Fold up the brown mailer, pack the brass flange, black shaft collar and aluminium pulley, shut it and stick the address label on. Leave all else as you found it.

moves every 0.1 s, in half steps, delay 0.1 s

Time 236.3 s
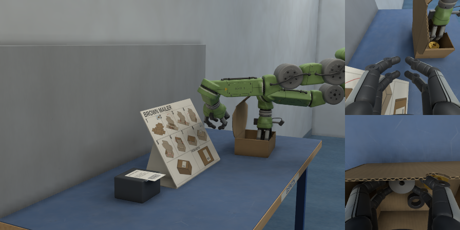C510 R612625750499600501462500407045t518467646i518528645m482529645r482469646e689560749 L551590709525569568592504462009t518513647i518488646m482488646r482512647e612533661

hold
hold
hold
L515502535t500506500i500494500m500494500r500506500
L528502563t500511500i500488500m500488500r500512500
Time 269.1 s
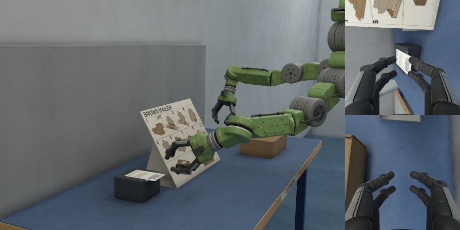C510 R562598772474590466411491546033t519476647i518525646m482524646r482476647e645536753 L498597586423550540545587478025t518521647i518479646m482479646r482521647e613558602

B505519495
hold
hold
hold
hold
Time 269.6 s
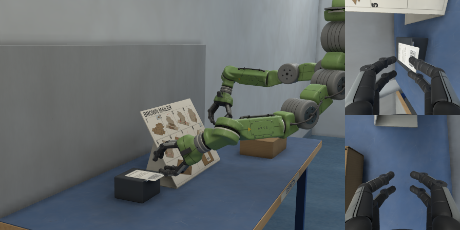C510 R558598768473590467412491547033t519476647i518525646m482524646r482476647e640536747 L491597583424550541544587477025t518521647i518479646m482479646r482521647e606558597

hold
hold
hold
hold
hold
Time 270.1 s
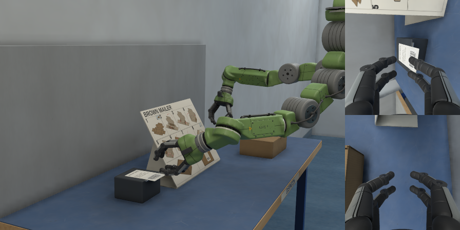C510 R558598768473590467412491547033t519476647i518525646m482524646r482476647e640536747 L491597583424550541544587477025t518521647i518479646m482479646r482521647e605558597

hold
L512522497
L517546492
L515548491
L509538495
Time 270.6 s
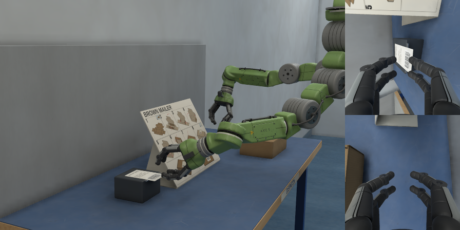C510 R559598768473590467412491547033t519476647i518525646m482524646r482476647e640536747 L493602582424550541544587477025t518521647i518479646m482479646r482521647e606559596

L504526500
L501510503
L494504508
L483502512
L475500515
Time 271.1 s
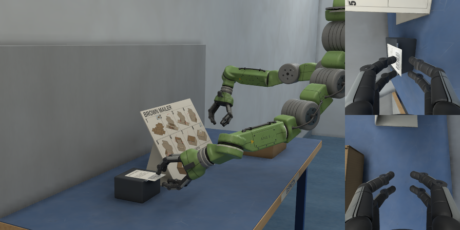C510 R558598768473590467412491547033t519476647i518525646m482524646r482476647e640536747 L493608582424550541544587477025t518521647i518479646m482479646r482521647e605559596

L472498518
L482498511
hold
R504498500
hold
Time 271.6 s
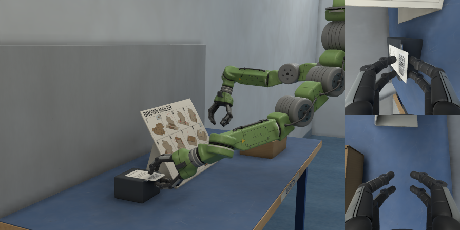C510 R558598768473590467412491547033t519476647i518525646m482524646r482476647e640536747 L487609585424550541544587477025t518521647i518479646m482479646r482521647e600556596

hold
hold
hold
L504496502
hold
L504496500
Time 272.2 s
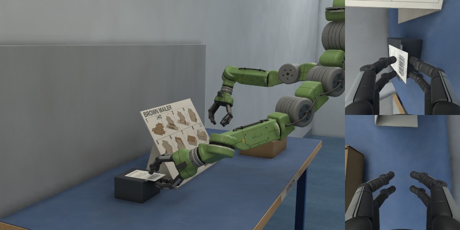C510 R558598768473590467412491547033t519476647i518525646m482524646r482476647e640536747 L487609585424550541544587477025t518521647i518479646m482479646r482521647e600557596

hold
hold
Lt500494500i500504500m500504500r500494500
hold
Li500504500m500504500
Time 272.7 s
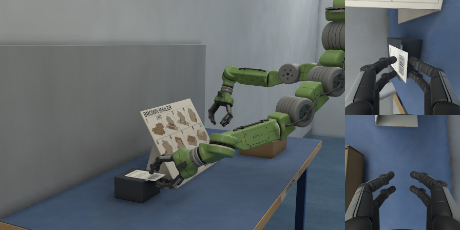C510 R558598768473590467412491547033t519476647i518525646m482524646r482476647e640536747 L487608585424550541544587477022t518518647i518481646m482481646r482519647e601557596

Lt500494500i500505500m500504500r500494500
Lt500495500m500504500r500494500
Lt500495500i500504500m500504500r500494500
Lt500494500i500505500m500504500r500494500
Lt500495500m500504500r500494500
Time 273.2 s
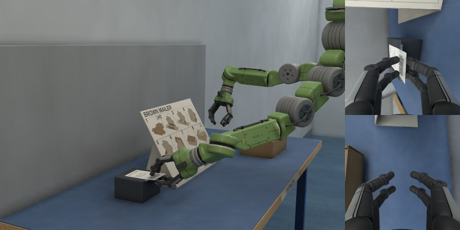C510 R558598768473590467412491547033t519476647i518525646m482524646r482476647e640536747 L487608585424550541544587477007t518510647i518486646m482486646r482510647e601557596

Lt500495500i500505500m500504500r500495500
Li500505500m500505500
Li500505500m500505500
Lt500498499i500501499m500501500r500497499
Lt500494497i500507497m500506497r500490496
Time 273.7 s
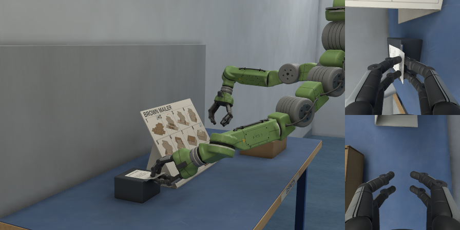C510 R558598768473590467412491547033t519476647i518525646m482524646r482476647e640536747 L487608585424550541544587477000t518506647i518491647m482491647r482506648e601557596

Lt500489495i500513494m500512494r500484492
Lt500488494i500517492m500517492r500482490
Lm500517492
L506494501i500518491r500484491
L510486498
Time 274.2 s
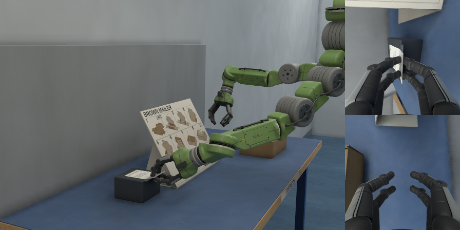C510 R558598768473590467412491547033t519476647i518525646m482524646r482476647e640536747 L487608585424550541544587477000t518503646i518491646m482491646r482503646e601557596

L515474496i500517492
L516462494r500485492
L513452495
L511442496
L513424495
